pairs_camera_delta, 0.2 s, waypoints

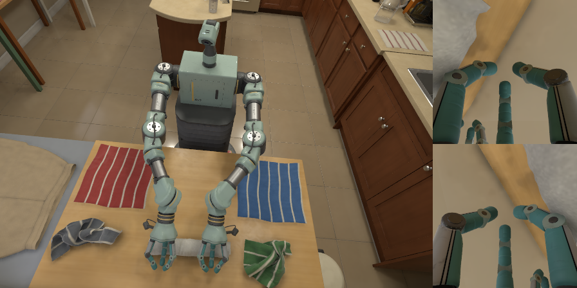R -194 421 808, -10 99 -5, 85 11 51, 24, tips 0 -20 146, 19 11 147, -17 10 147. L -18 432 815, -10 99 -6, 87 6 -49, 25, tips 0 21 147, 18 -10 147, -17 -10 147. Base. Camera 1848, 7 -57 -82

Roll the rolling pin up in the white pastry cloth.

R: position x=+0 y=+4 z=+1 rotation rx=-0.5 ry=-0.1 rz=+0.1 grip=+1 thumb thumb_x=+0 thumb_y=+0 thumb_z=+0 index index_x=+2 index_y=+1 index_z=+0 middle middle_x=+0 middle_y=+0 middle_z=+0 | L: position x=-1 y=+2 z=+1 rotation rx=-0.3 ry=-0.1 rz=+0.0 grip=+2 thumb thumb_x=+0 thumb_y=+0 thumb_z=+0 index index_x=+2 index_y=-1 index_z=+0 middle middle_x=+0 middle_y=+0 middle_z=+0
